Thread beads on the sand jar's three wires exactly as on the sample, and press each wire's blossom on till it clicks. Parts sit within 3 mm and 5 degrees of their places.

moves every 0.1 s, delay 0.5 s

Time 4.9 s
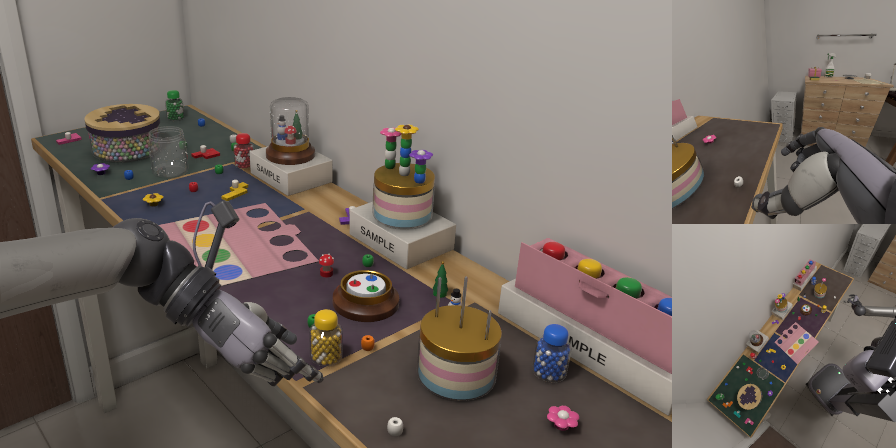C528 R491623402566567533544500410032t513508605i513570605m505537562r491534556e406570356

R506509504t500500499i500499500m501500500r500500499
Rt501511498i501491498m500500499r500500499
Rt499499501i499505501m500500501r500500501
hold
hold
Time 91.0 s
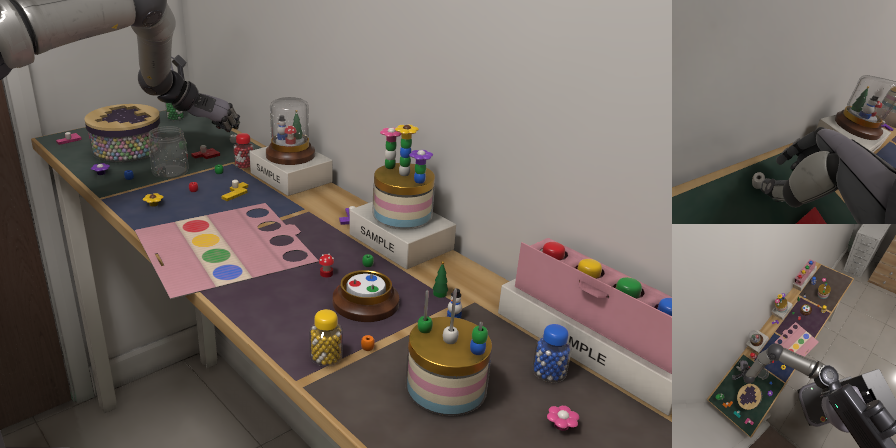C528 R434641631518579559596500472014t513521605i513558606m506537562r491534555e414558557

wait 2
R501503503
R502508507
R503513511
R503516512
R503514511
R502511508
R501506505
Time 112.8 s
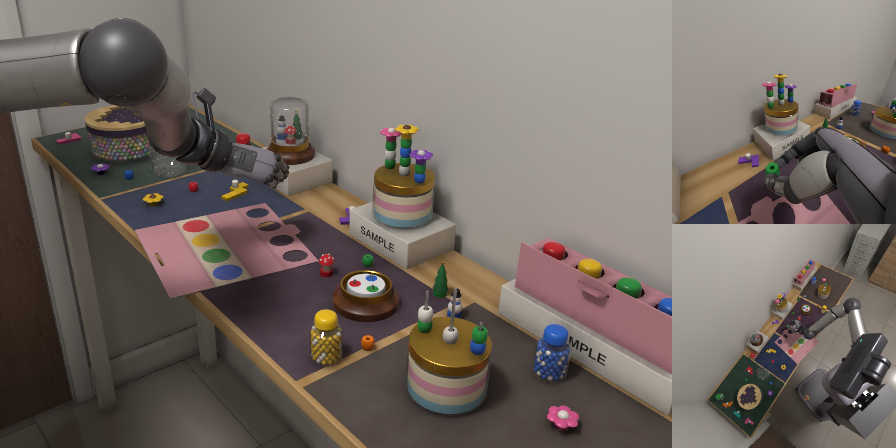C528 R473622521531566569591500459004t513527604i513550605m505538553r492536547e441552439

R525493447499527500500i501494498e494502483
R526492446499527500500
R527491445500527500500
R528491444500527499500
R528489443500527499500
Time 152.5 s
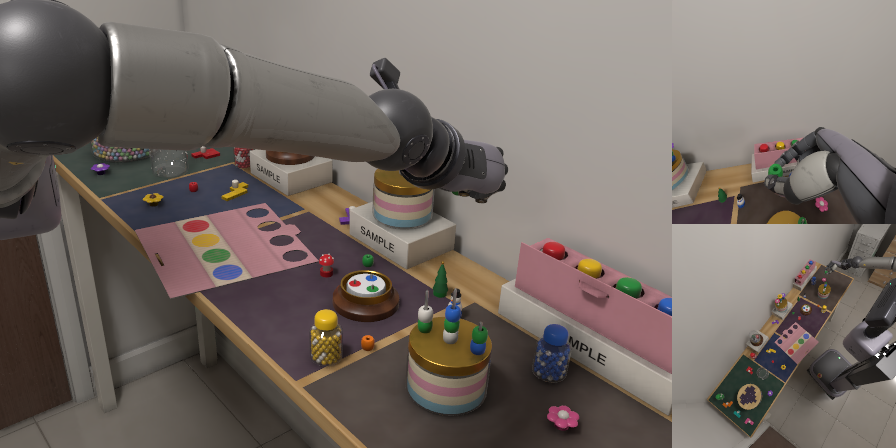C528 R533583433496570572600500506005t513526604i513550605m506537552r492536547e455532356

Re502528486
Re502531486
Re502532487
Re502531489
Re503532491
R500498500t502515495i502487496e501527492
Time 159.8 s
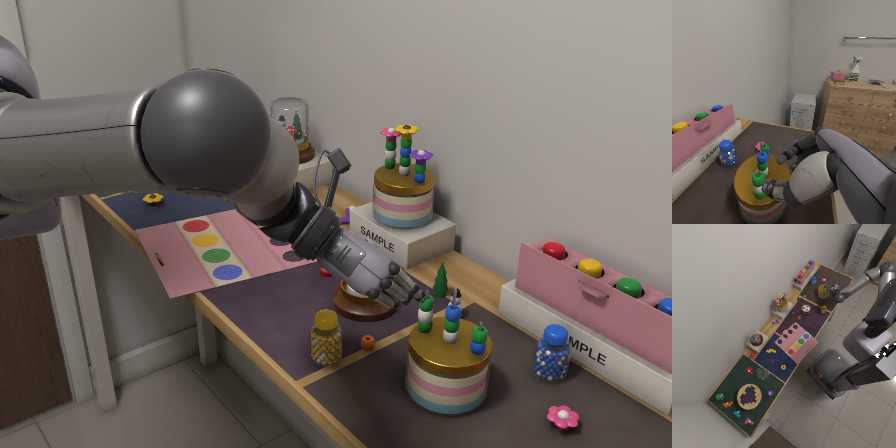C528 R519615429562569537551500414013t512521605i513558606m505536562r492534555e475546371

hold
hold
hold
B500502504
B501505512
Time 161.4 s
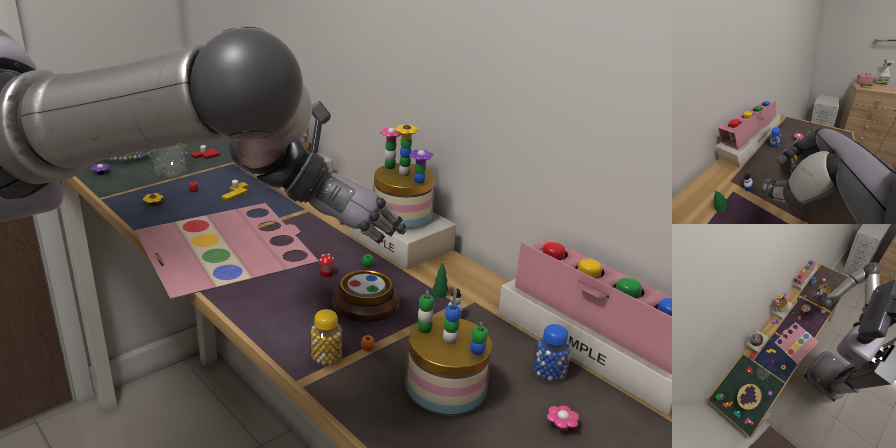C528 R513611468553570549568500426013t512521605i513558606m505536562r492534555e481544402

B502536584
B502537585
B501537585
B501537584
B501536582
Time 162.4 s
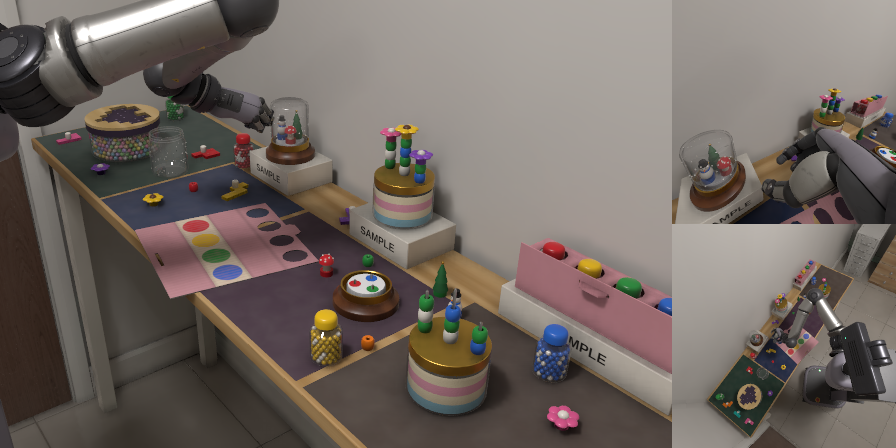C528 R457611561519570569597500474013t512521605i513558606m505536562r492534555e467544483

B501523554
B501520546
B501516538
B502513530
B501509522
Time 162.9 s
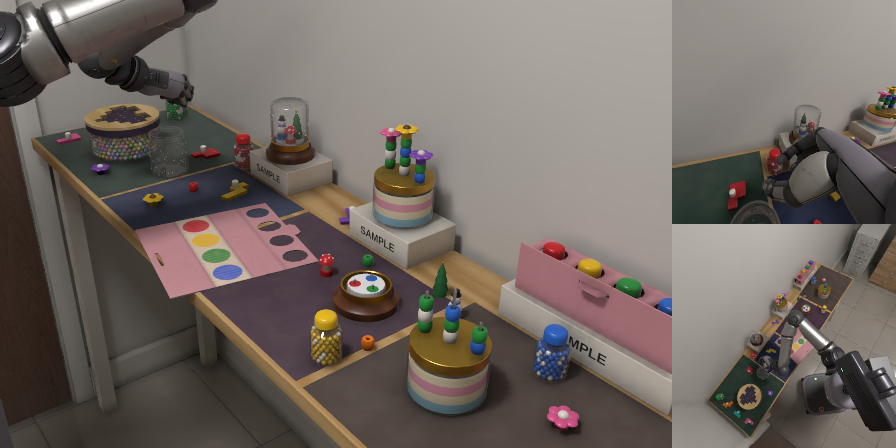C528 R411611593499570572600500502013t512521605i513558606m505536562r492534555e440544524

B501506513
hold
hold
hold
hold
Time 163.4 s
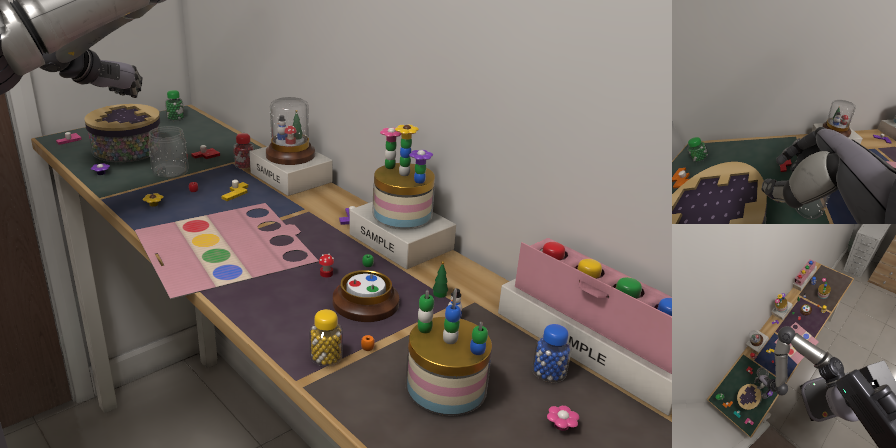C528 R388611602490570571599500515013t512521605i513558606m505536562r492534555e427544537

hold
R499503496500495500500t500499500i499501500
R500508492500489500500t500491500i499509500
R501512488499483500500t500489500i500511500
R501514486499479500500
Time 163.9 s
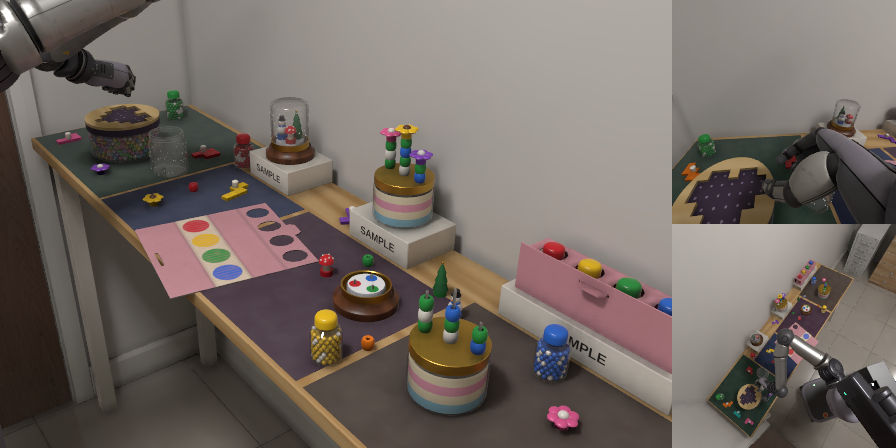C528 R386611603488569571599500516013t512521605i513558606m505536562r492534555e424544539

R501514486499477499500
R500514486499476499500
R500513487499476499500
R500513487499476500500
R500512488499477500500
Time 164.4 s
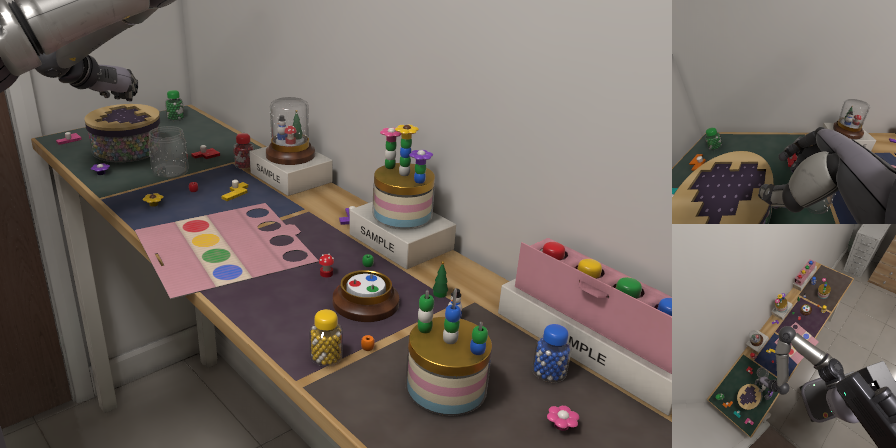C528 R386613601481570569596500527025t512513605i513566606m505536562r492534555e427546536

R500512488499478500500e517563437
R497512489499478500500e508581431
R497514489500477500500e500576435
R498517485500478499500
R501522480501482499500
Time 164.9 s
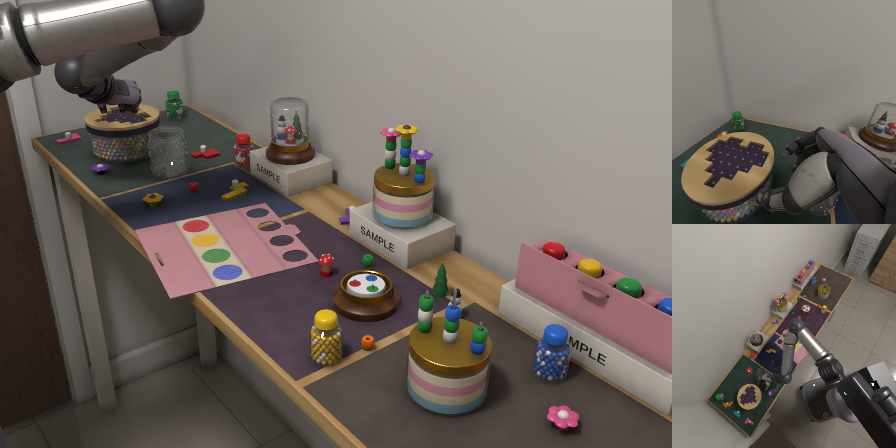C528 R386619595459571557581500558029t512510605i513569606m505536562r492534555e438556516

R499527479501487499500
R495532482
R491532489
R489529497
R488522503
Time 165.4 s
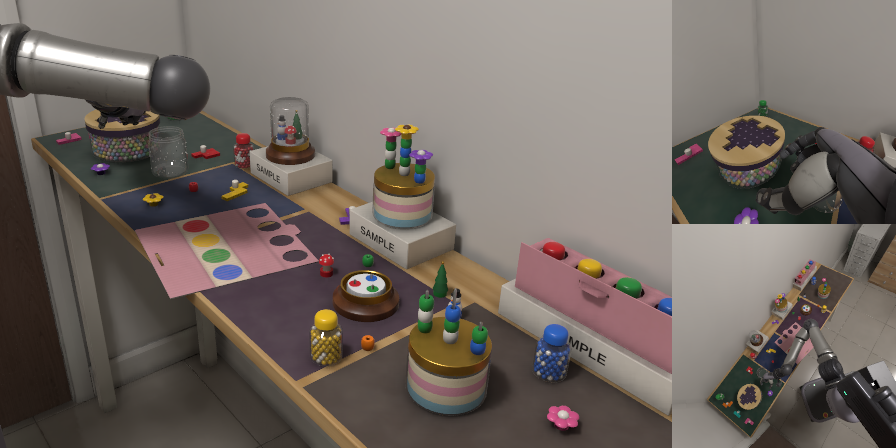C528 R385625589445572542561500579029t512510605i513569606m505536562r492534555e440580494

R490516504
R493510504
hold
R498502501
hold
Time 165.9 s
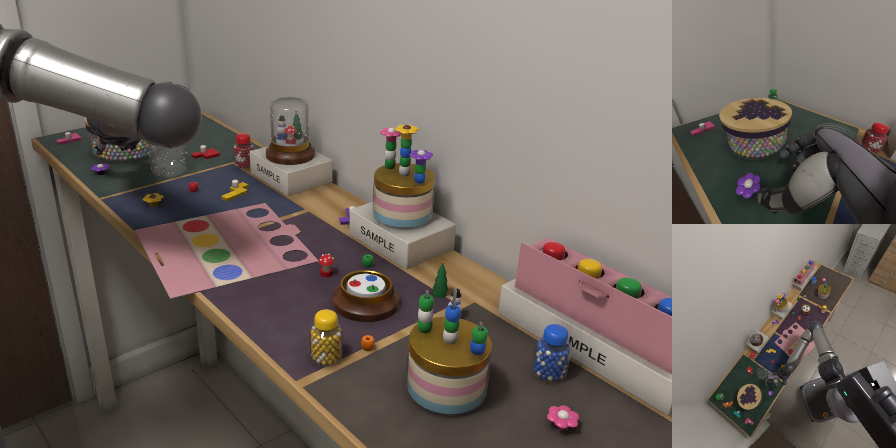C528 R383636585442572539556500583029t512510605i513569606m505536562r492534555e438585489

hold
hold
hold
hold
hold
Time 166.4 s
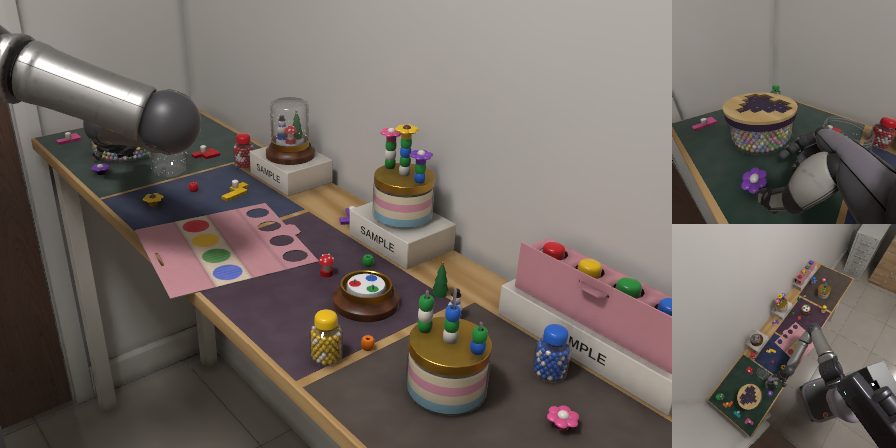C528 R381639586442572539556500583029t512510605i513569606m505536562r492534555e437588492

hold
R500500501
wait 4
R495504503
R491508505
R487514509
R484517510
R484518511
R485516509
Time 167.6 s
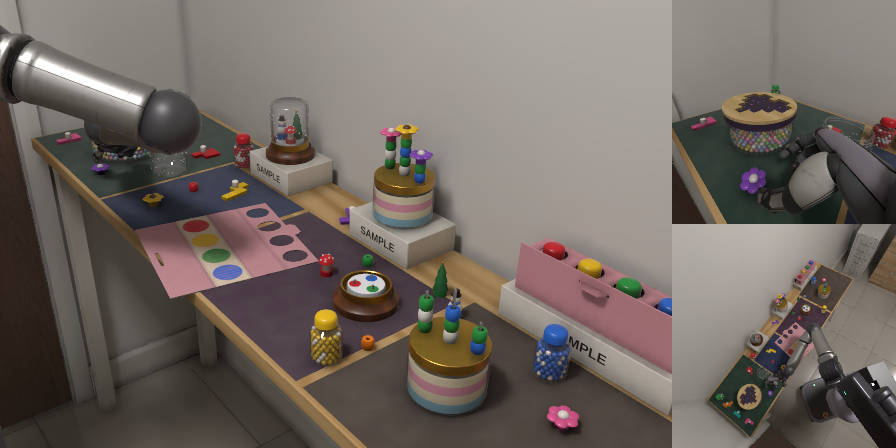C528 R381640586442572539556500583029t512510605i513569606m505536562r492534555e437588492

R489511507e488522502
R492507504t501505500i500497500e490516499
R496504502t501506500e493511498
R498503501t500506500i500495500e496506498
R499503500t500505500i500495500e498503499
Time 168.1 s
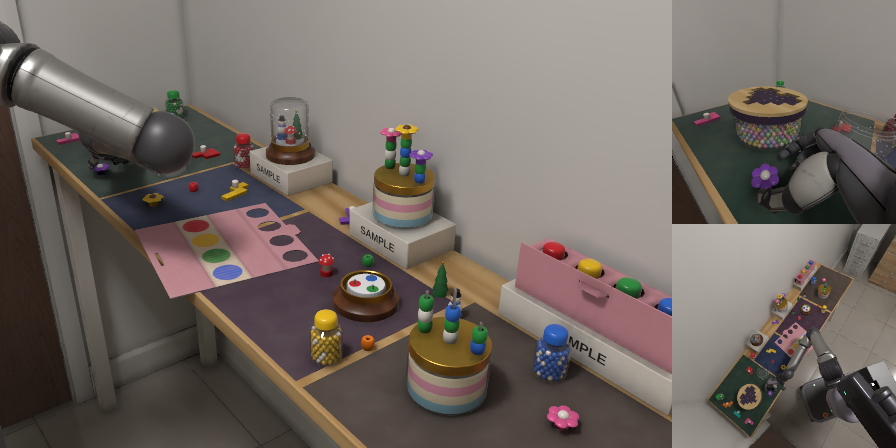C528 R376646590442572539556500583029t512510605i513569606m505536562r492534555e433599494

Rt500504500i500494500e499501500
R499501500t500501500
R499500500t500505499i500492498
Rt500512498i501487497m501500498r500500498
Rt501518495i502483495m501500497
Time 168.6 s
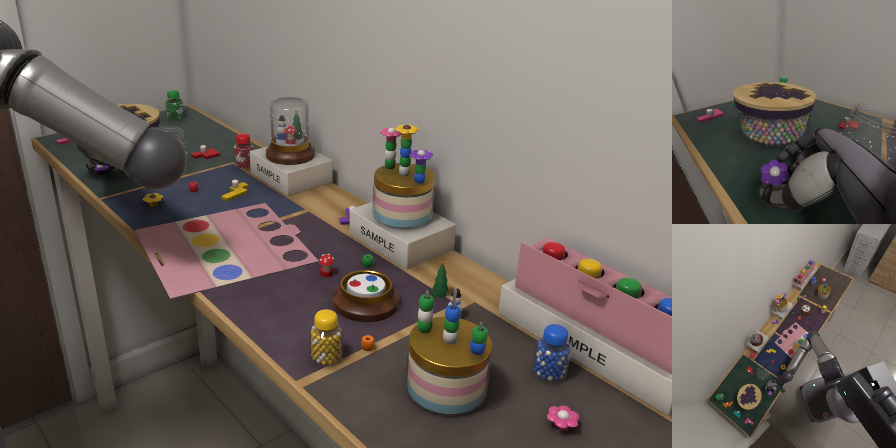C528 R375648591442572539556500583021t513516605i513564606m505536562r492534555e430603494

Ri502484496r500500497
Rt501518496i502483496m500500497
R499499500m500500497r500500498
R499493500r500500498
R499486500m500500497r500500498
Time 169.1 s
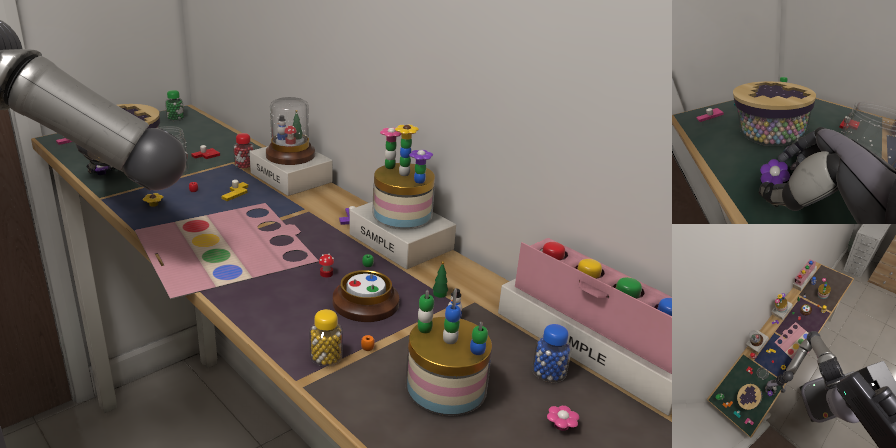C528 R375648591442572539556500583019t513517605i513561605m505536561r492534554e430603494

R499475500
R499464500m500500497r500500498e512478506
R500453500e516469509
R500445499e518460510
R501444499m500501499r500501499e519455510
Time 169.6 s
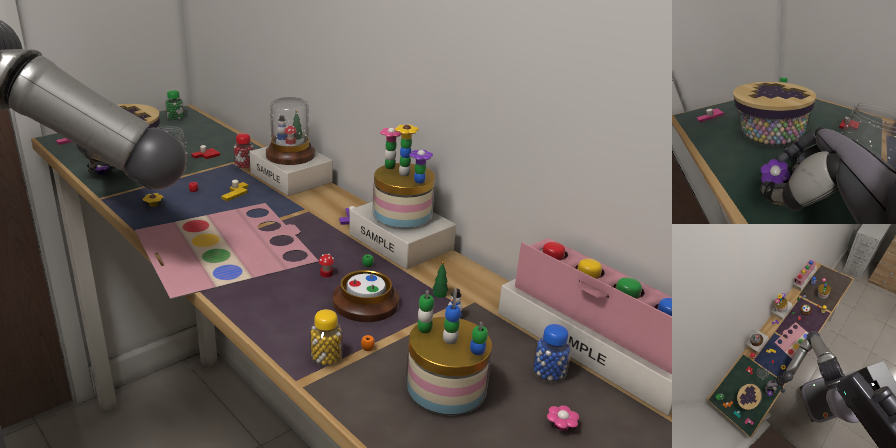C528 R375647591442572539556500583018t513518604i513561605m506536556r492534550e431602494

R501447498e517452509
R501457498e512459507
R500466498e508470503
R499479499m500501500r500501499e504483501
Re502492500
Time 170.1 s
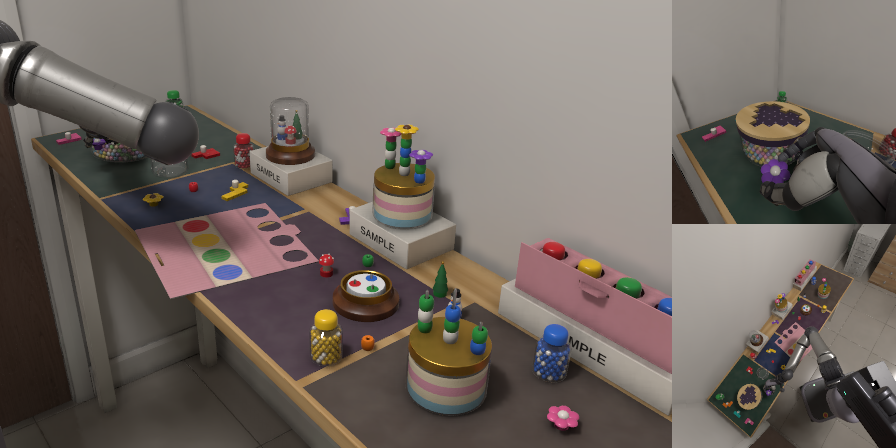C528 R375630591443572539556500583018t513518604i513561605m506536553r492534548e437591497

hold
hold
hold
hold
B500499498
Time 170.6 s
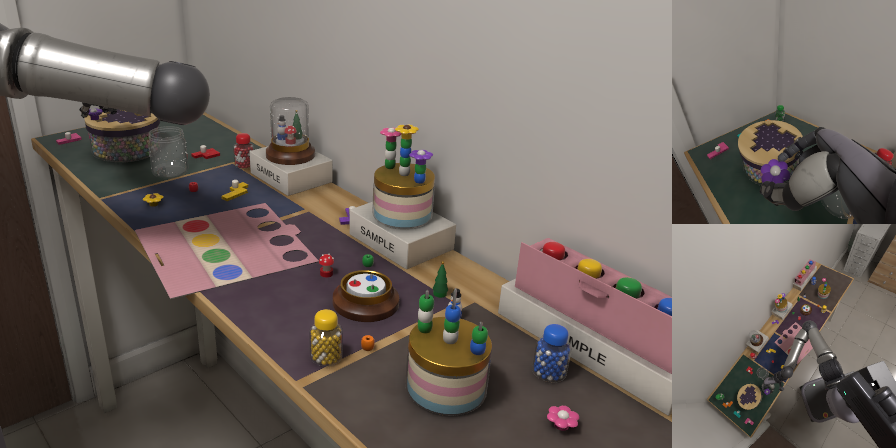C528 R376617590442572539556500583019t513518604i513561605m506538553r492536547e440579499

B500498492
R499499500 B501495484
B501492475
B502489467
B502487458
B502485451
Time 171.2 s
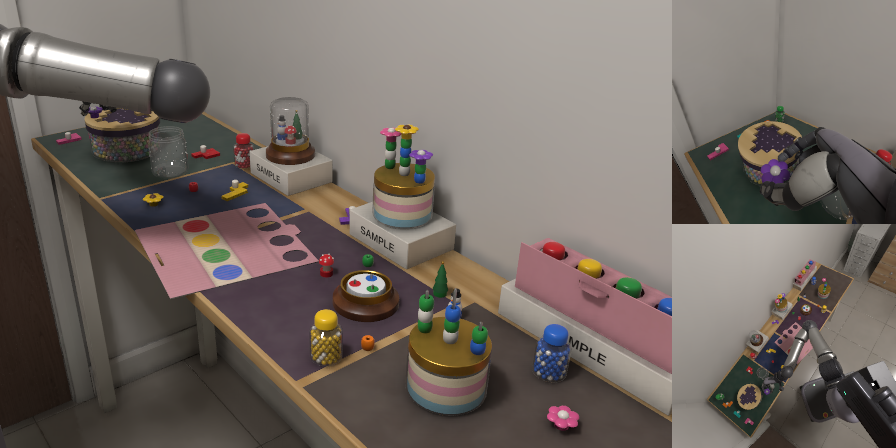C528 R377617590443572540557500582019t513518604i513561605m506538553r492536547e441579498

B502483444
B502481438
B502479432
B502477427
B503475423
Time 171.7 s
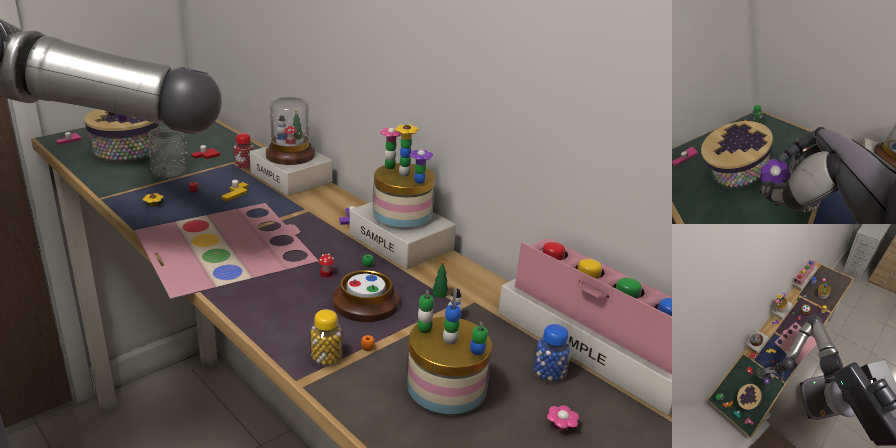C528 R394617585447572546565500576019t513518604i513561605m506538553r492536547e446579489

B503475419
B502474417
B502474415
B502473415
B503474415
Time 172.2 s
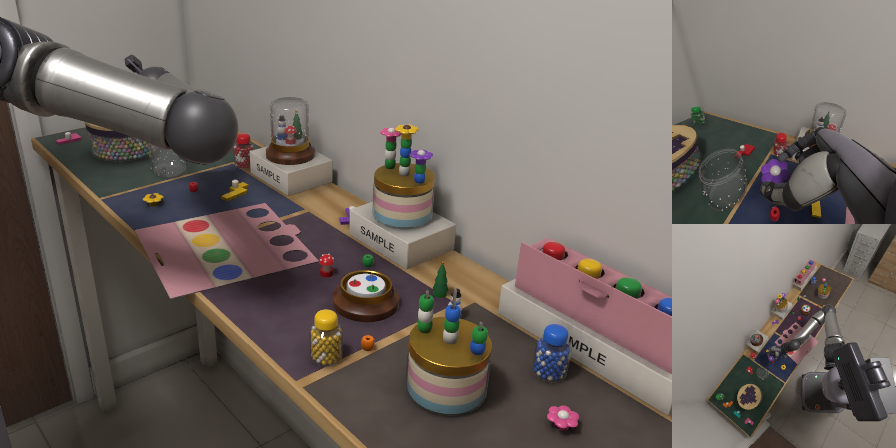C528 R428617567460572557582500558019t513518604i513561605m506538553r492536547e455579462

B503474417
B502475419
B502475422
B502477425
B502478430
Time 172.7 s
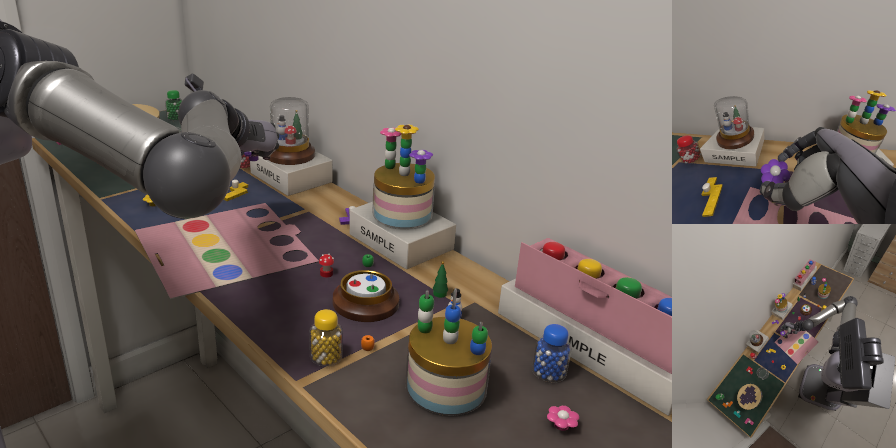C528 R464617533479572567595500530019t513518604i513561605m506538553r492536547e458579426

R499500502499500500500 B502480436
B502482443
B502485449
B502487456
B502489464
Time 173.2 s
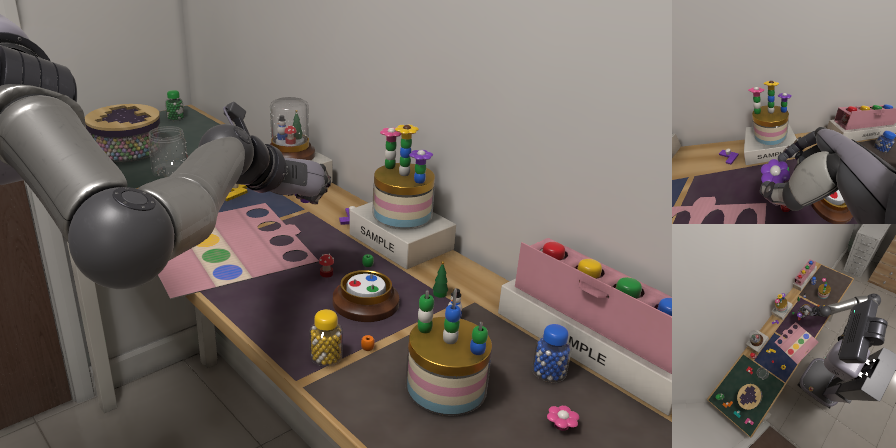C528 R487617494499572570600500501019t513518604i513561605m506538553r492536547e450579392

B501491473
B501494481
B501497490
hold
hold
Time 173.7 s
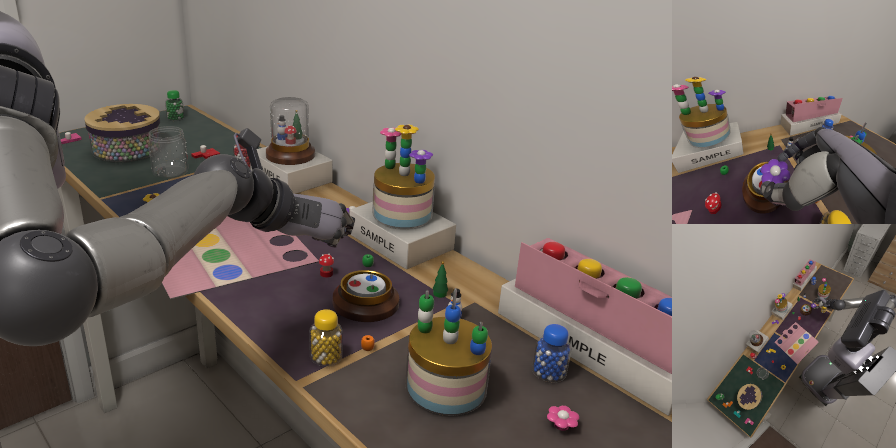C528 R495617463513572568598500481019t513518604i513561605m506538553r492536547e438578368

hold
hold
hold
R506498499
R513495497500499500500
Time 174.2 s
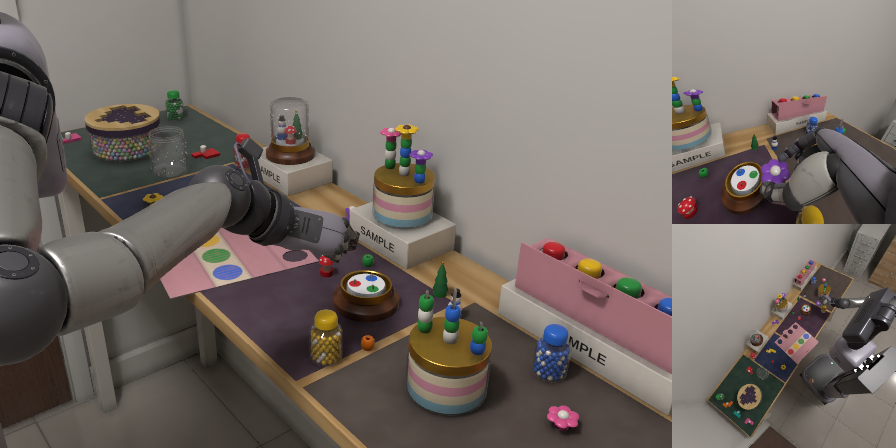C528 R496617457516572567597500478019t513518604i513561605m506538553r492536547e435578365

R524491492e508482501
R534489489500498500500
R545486484500497500500
R554483481500496500500
R560481477500496500500
R562480475500496500500
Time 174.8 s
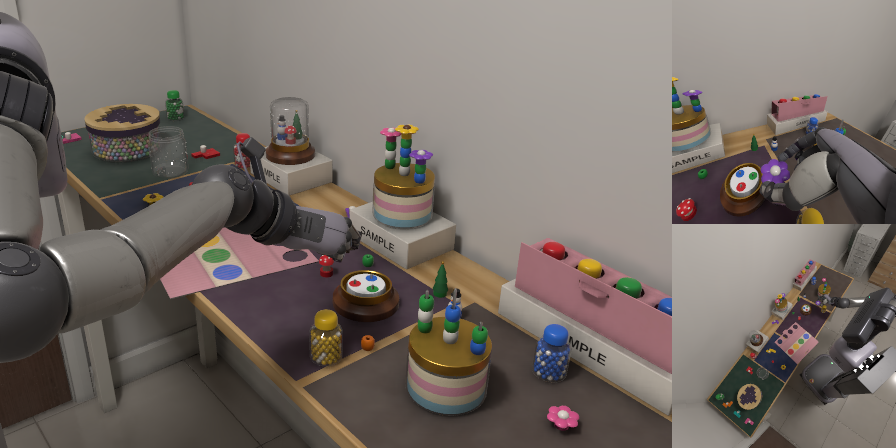C528 R498617457516572567597500478019t513518604i513561605m506538553r492536547e436577365

R553483476500496499500
R542487479500497499500
R531491482500498499500
R525495484500498500500e518453528
R525496483e525433551
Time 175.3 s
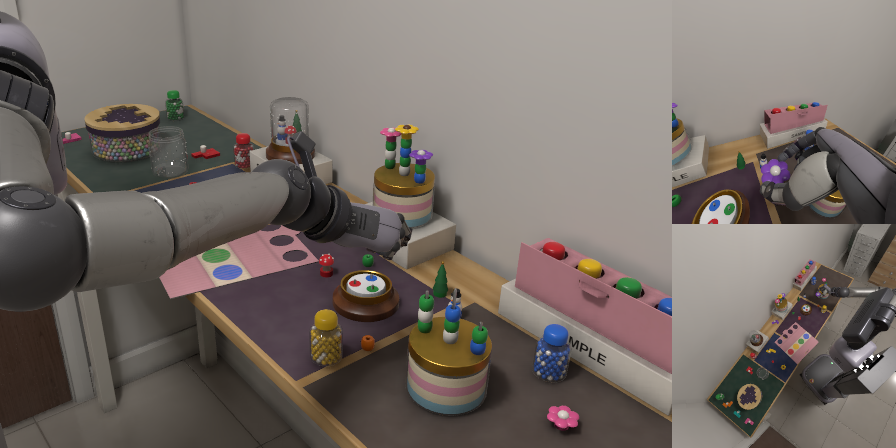C528 R515612451512572568598501482019t513518604i513561605m506538553r492536547e442565366

R531495472500499499500e532429570
R537494460500498498500
R530495450500496499500
R516499445500494500500
R500505447
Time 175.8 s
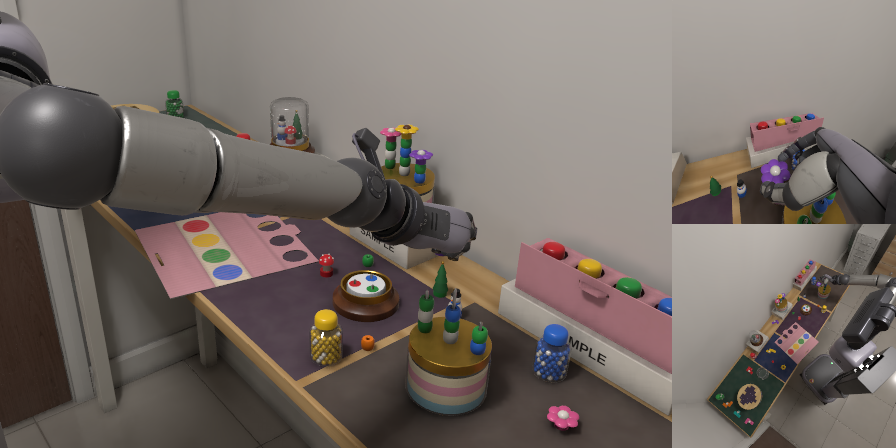C528 R531608443509572569599501487019t513518604i513561605m506538553r492536547e449548374

R489510454500496500500
R487516468
R490519481
R495519491
R498516497
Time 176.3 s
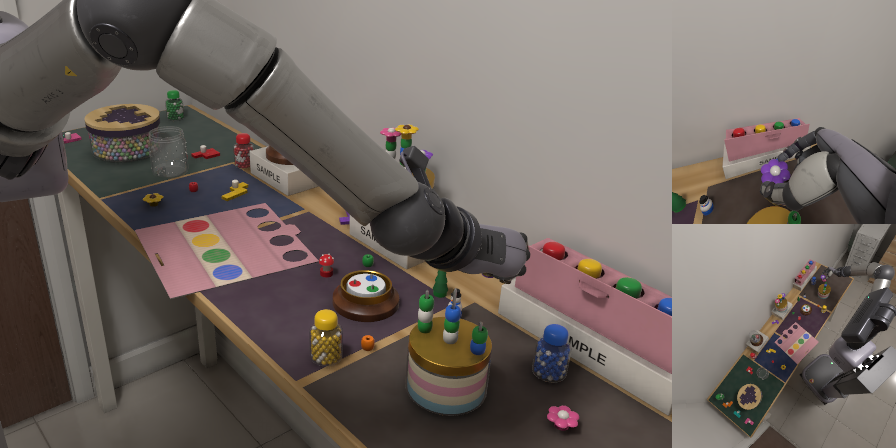C528 R543607428507572569599500490019t513518604i513561605m506538553r492536547e460530395

R499510500
hold
hold
hold
hold
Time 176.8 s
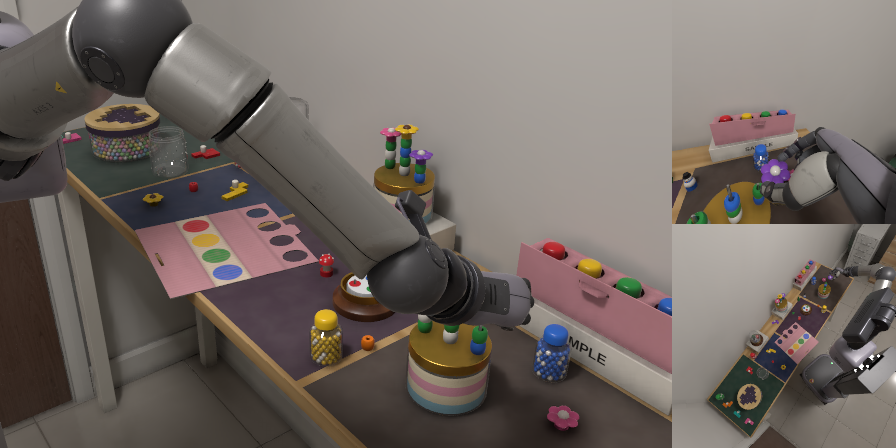C528 R540614415505572569600500494019t513518604i513561605m506538553r492536547e460535390

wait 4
R499498501
hold
hold
hold
R499500509500499500500
R499501516
R499502521
R499502520500499500500
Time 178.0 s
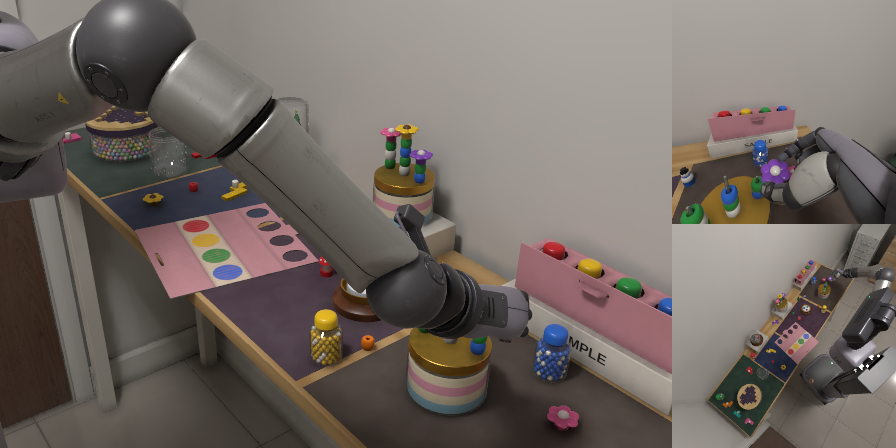C528 R540615415505572569600500493019t513518604i513561605m506538553r492536547e460536390

R499503514t502518495r500501500e504501505
R499504508e504502504
R499506504e504504503
R499507502e503505501
R499506501e502506499
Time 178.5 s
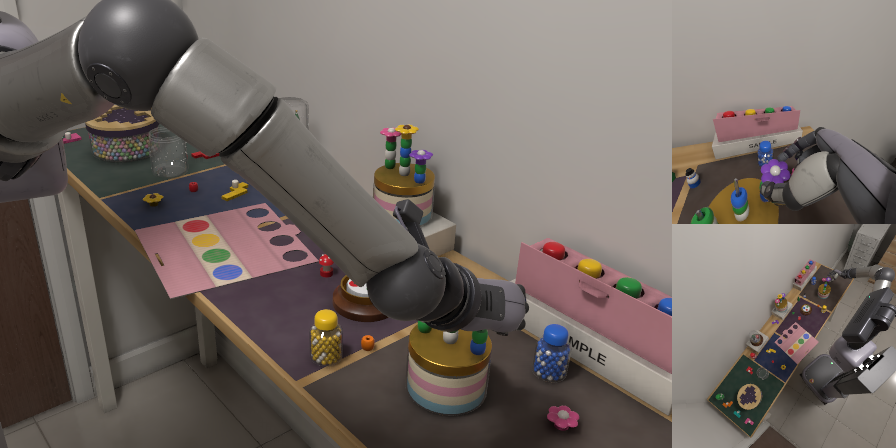C528 R540616419504572569600500494019t513518604i513561605m506538553r492536547e460536390

R499506501e502506498
Re501505498
R499503501t501513497i501486497
R500502501t500504499i500495499
R500502501t500499500i500501500
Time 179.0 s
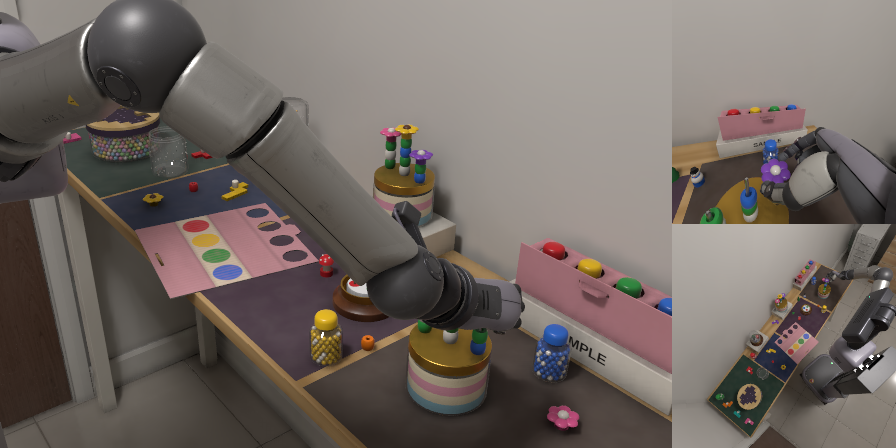C528 R540619421504572569600500495019t513519604i513562605m506538553r492537547e462538391

Rt500498500i500502500
Rt500497500i500503500
Rt500496500i500504500
Rt500495500i500504500m500499504r500498503
Ri500502500m500500505r500498505
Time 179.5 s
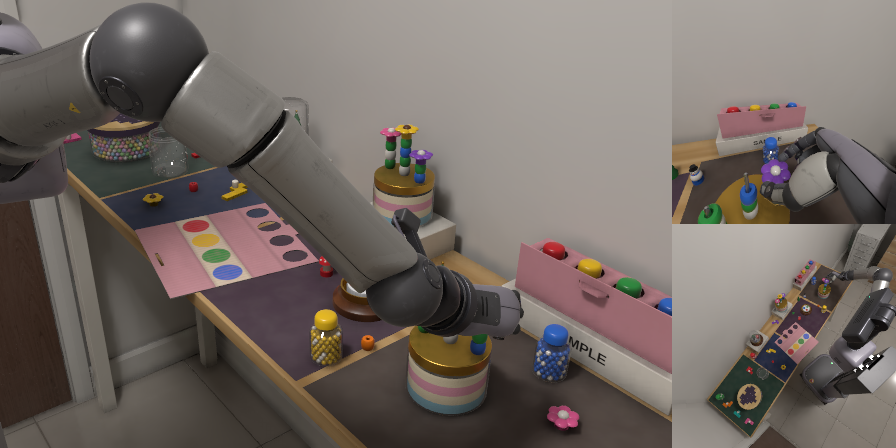C528 R540620422504572569600500495020t513517604i512563605m506538553r492537547e462539391

Rt500498500m500500505r500498506
R499498500m500500505r500499505
R499494500
R499489500m500499503r500500502
R499487501
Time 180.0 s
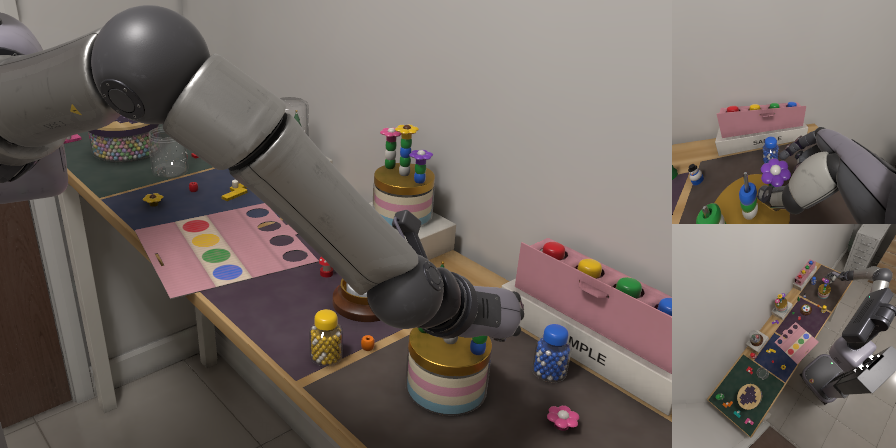C528 R540621422504572569600500495028t513512604i512568605m506537556r492535550e462539391

R499488501
R499491501
R499493501t500504500i500496500m500500501
R499496501t500512500i500488500
R499499501t500512500i500488500
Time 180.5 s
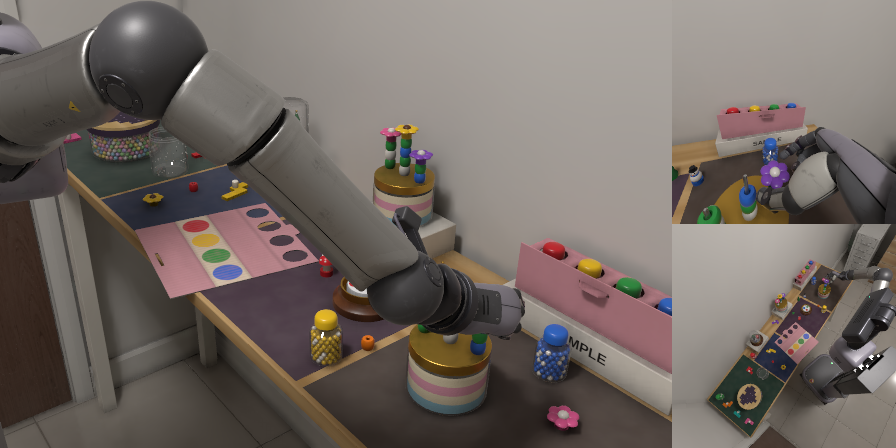C528 R540618421504572569600500495028t513511604i512568605m506537562r492534555e461538391

R499501501t500511500i501487500
Rt500509500i501494500
R499502500t500503500i501494500
Rt500503500
R499503501i500496499
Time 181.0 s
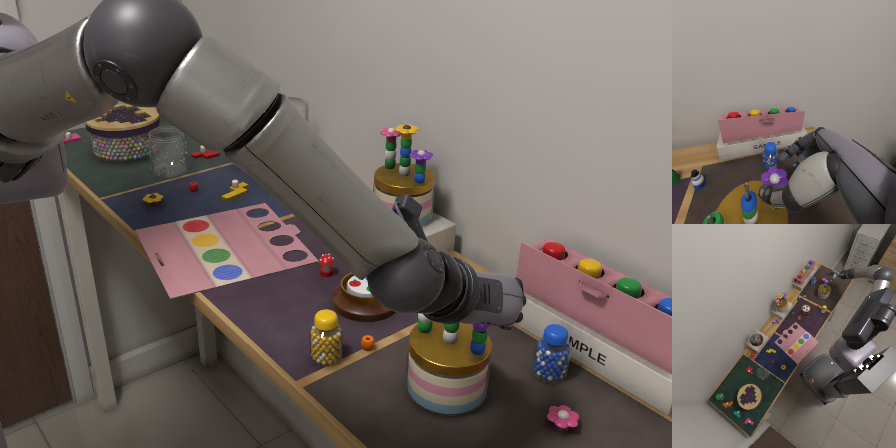C528 R540616421504572569600500495018t513517604i512561606m506536562r492534555e461536391

R499504501t501507498i501491497m500500498r500500499
R499506501t500502499i500498499m499500500r500500501
R499508500t500506498i501495498m500500499r500500499
R499509500t500505499i501496499m500500497r500500497
R499510500i501494498m500500497r500500497
